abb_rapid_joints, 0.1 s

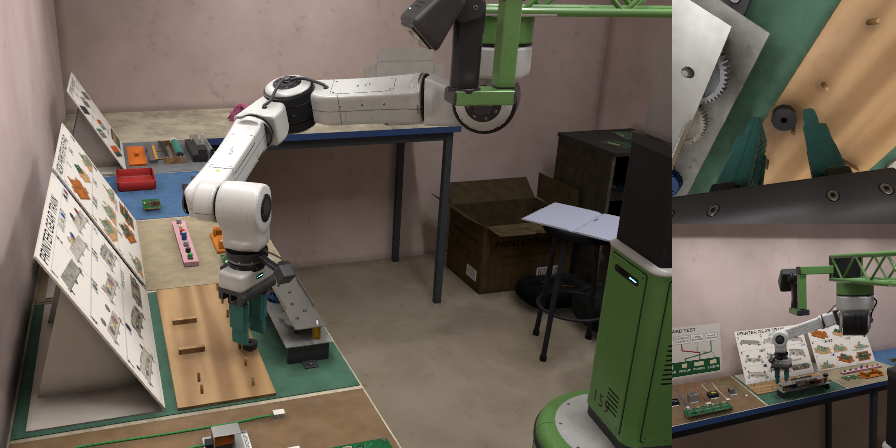R joints 27 87 -109 92 -94 72 -75, 777 160 43, 0 0 -100, 63 78 -1, 37. Torso joints 458. Base. Camera 806 1259 626, -15 -93 -34, -99 15 2
MoveAbsJ [26.6,86.9,-108.8,91.6,-93.8,71.6,-74.7], vmax, fine, tool0;
g_MoveTo 37.4;
Set_torso [457.9];
Set_base [0.0,0.0,0.0];

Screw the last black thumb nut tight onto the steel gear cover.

MoveAbsJ [26.4,85.7,-109.5,90.8,-94.8,71.0,-74.8], vmax, fine, tool0;
Set_base [0.1,0.0,0.0];
